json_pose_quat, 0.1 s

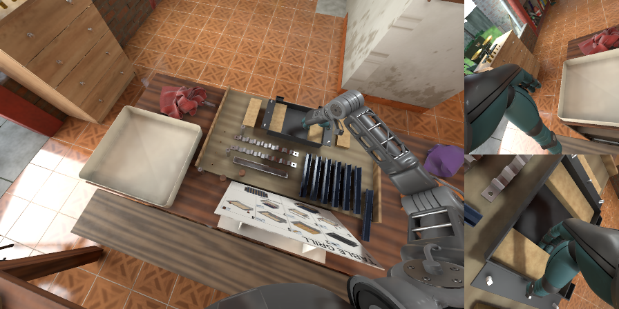R 498 -485 911, -5 -56 -83, 59 65 -47, 65, tips 15 7 124, 24 87 125, 6 87 126, -10 40 66. L 422 477 1227, 0 0 -100, -100 0 0, 96, tips 15 12 123, 21 -106 124, 4 -106 125, -13 -107 122. Base. Head -15 68. Camera 215 -15 1562, 36 -10 -93, -26 -97 0
{"right": {"position": [0.498, -0.485, 0.911], "rotation": [0.071, 0.304, 0.906, -0.285], "gripper": 0.065, "thumb": [0.015, 0.007, 0.124], "index": [0.024, 0.087, 0.125], "middle": [0.006, 0.087, 0.126], "ring": [-0.010, 0.040, 0.066]}, "left": {"position": [0.422, 0.477, 1.227], "rotation": [0.000, 0.707, -0.707, 0.000], "gripper": 0.096, "thumb": [0.015, 0.012, 0.123], "index": [0.021, -0.106, 0.124], "middle": [0.004, -0.106, 0.125], "ring": [-0.013, -0.107, 0.122]}, "base": [0.000, 0.000, 0.000], "head": [-0.261, 1.187]}

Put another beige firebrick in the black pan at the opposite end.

{"right": {"position": [0.500, -0.483, 0.918], "rotation": [0.070, 0.304, 0.906, -0.286], "gripper": 0.064, "index": [0.024, 0.087, 0.126], "middle": [0.006, 0.086, 0.126]}, "left": {"position": [0.422, 0.476, 1.226]}}
